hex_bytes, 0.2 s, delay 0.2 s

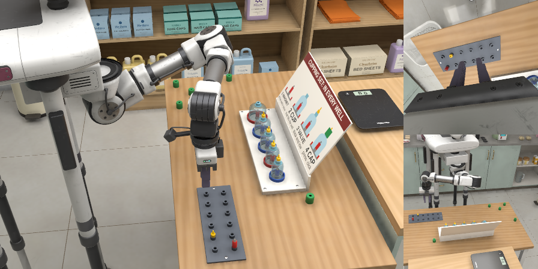R -5 844 908, 0 100 0, -9 0 100, 26. Base. Camera 991, -1 61 79, 100 2 0

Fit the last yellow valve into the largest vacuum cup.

7B96BD97F800800800C3B800800800
